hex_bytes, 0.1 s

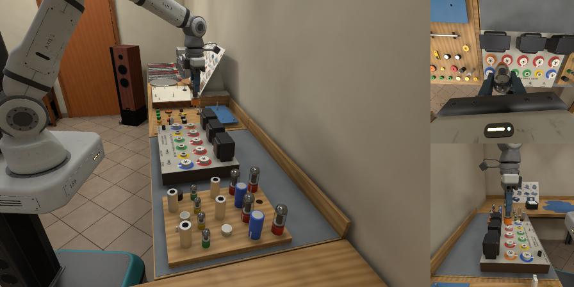R -73 273 965, 1 100 -1, 37 -1 -93, 36. Base. Camera 532, 1 48 88, 100 -3 0

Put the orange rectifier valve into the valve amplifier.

7EA75E8BF800800800FEF800800800
